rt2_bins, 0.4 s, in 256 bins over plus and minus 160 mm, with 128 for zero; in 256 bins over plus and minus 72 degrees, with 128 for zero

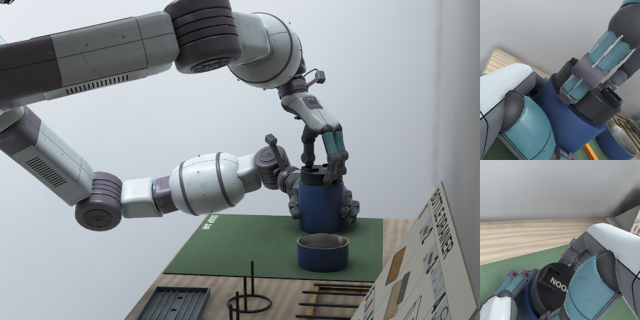R 820 85 129, 1 0 -100, 35 -94 0, 78, tips 25 8 153, 30 107 155, 5 106 154. L 815 72 40, -25 -91 -33, -96 27 -2, 80, tips 24 -8 153, 31 -107 154, 6 -111 154. Base. Camera 418 -1517 505, 14 97 -21, 99 -15 -2

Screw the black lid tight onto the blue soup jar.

0 128 128 128 128 128 131 113 120 93 134 129 151 130 127 139 130 128 128 128 128 128 128 83 126 159 132 129 107 129 128 117 129 128 128 128
